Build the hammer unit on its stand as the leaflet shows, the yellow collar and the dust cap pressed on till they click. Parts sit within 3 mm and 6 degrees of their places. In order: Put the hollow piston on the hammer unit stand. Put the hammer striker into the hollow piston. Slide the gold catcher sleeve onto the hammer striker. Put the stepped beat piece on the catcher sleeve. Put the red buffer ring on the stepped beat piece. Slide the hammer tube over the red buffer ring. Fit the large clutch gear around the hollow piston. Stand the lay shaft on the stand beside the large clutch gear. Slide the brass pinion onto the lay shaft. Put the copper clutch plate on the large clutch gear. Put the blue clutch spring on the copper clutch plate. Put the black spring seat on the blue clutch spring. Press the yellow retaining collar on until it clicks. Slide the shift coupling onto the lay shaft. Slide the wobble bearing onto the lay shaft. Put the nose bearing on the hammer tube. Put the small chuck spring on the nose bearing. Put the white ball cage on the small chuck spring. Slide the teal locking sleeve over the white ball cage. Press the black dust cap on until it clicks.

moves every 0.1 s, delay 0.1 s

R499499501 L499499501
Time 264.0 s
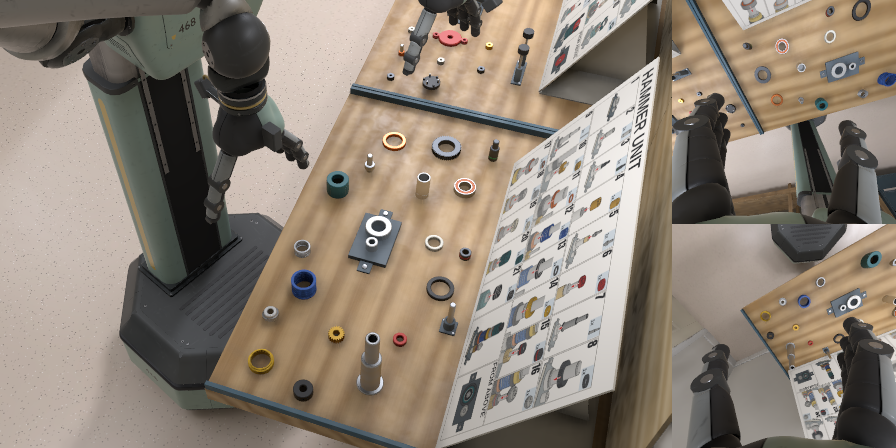C552 R476703425501600500567500574126t500425645i523574647m500574647r477574647e402622416 L546710507500600501433500426126t500576645i523426647m500426647r477426647e547624581

Ri500503499r500503499
Ri500511495r500511495
Ri500517491r500517491
Ri500521487r500521487
Ri500516489r500516489
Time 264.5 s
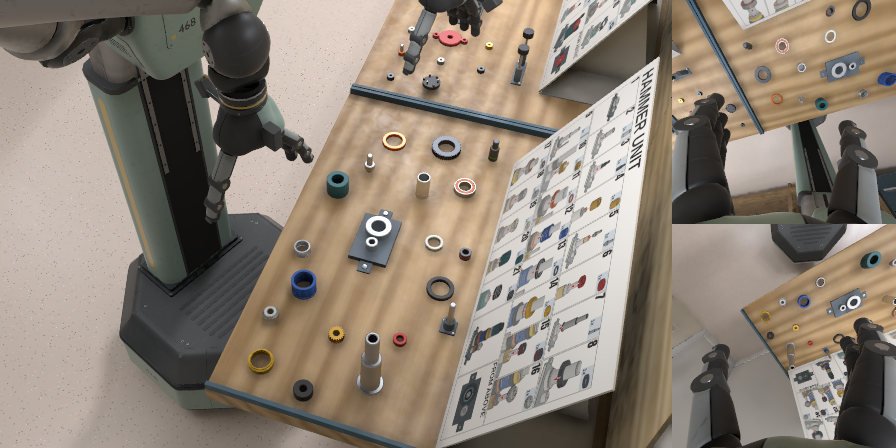C552 R476703425501600500567500574126t500425645i523586641m500574647r477586641e402622416 L546710507500600501433500425126t500576645i523426647m500426647r477426647e547624581

Ri500511492r500511492
Ri500507495r500507495
hold
Ri500502498r500502498
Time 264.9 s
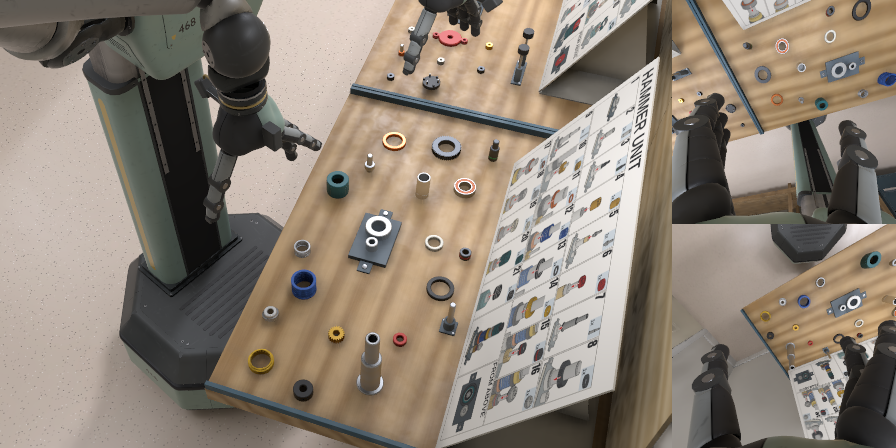C552 R476703425501600500567500574126t500424645i523601630m500574647r477601630e402622416 L546710507500600501433500425126t500576645i523426647m500426647r477426647e547624581

Ri500501499r500501499
R498499499
R496498497500500499500i500503497r500503497
R494496495
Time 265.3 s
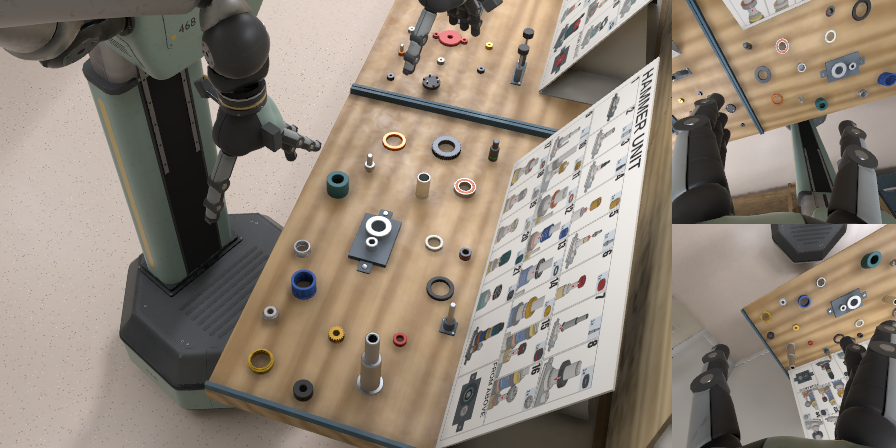C552 R476703425501600500567500574126t500424645i523601631m500574647r477601631e402622416 L546710507500600501433500425126t500576645i523426647m500426647r477426647e547624581

R493495493500500499500
R491494491500500498500e488498502
R489494489500500498500e484498503
R487493488501500497500e482500502
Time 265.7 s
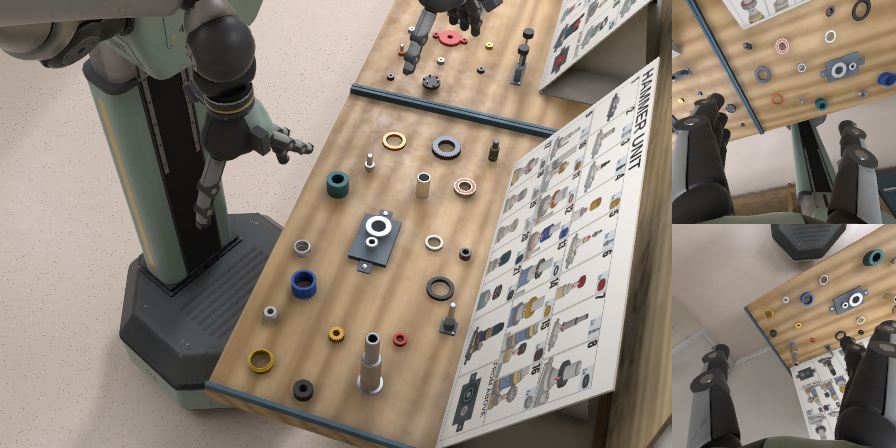C552 R473701421503600500567498574126t500424645i523600631m500574647r477600631e397622416 L546710507500600501433500425126t500576645i523426647m500426647r477426647e547624581

R486492487501500497500e479502502
R484491487501500496500e478502503
R483492486501500496500e475503503
R481492486502499495500e473505503
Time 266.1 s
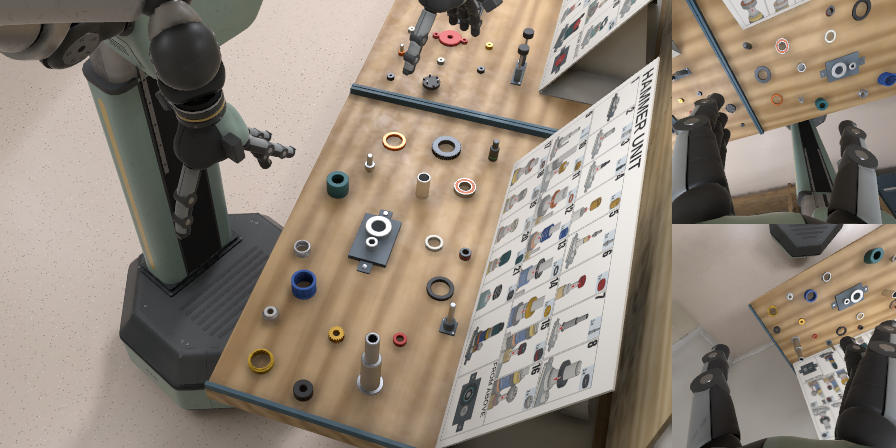C552 R467697415509600502567493574126t500424645i523600631m500574647r477600631e387622417 L546710507500600501433500425126t500576645i523426647m500426647r477426647e547624581

R480493487503498494500e471508503
R480493488503498494500e470510503
R480495489503497493500e471513503
R480496490503496492500e469516503
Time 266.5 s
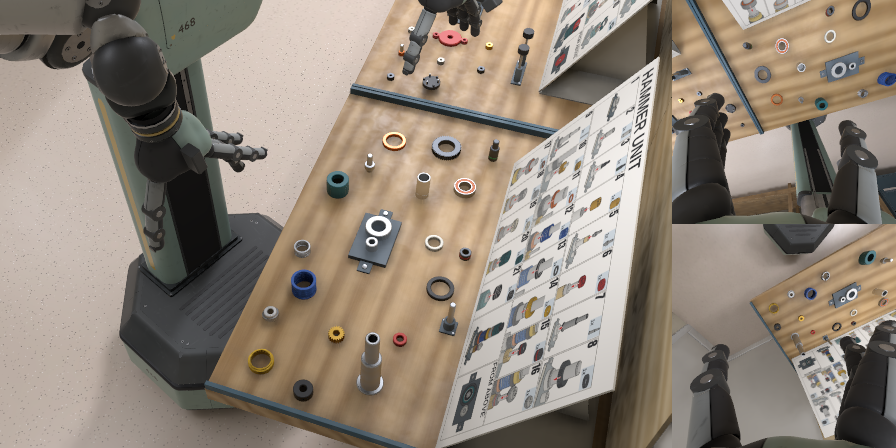C552 R459694409518598507564483575126t500424645i523600631m500574647r477600631e373626419 L545710507500600501433500425126t500576645i523426647m500426647r477426647e547624581

R481498492504495491500e469520502
R483500495504494490500e471523501
R485502497504493489500e473525501
R487503500504491488500e475529500
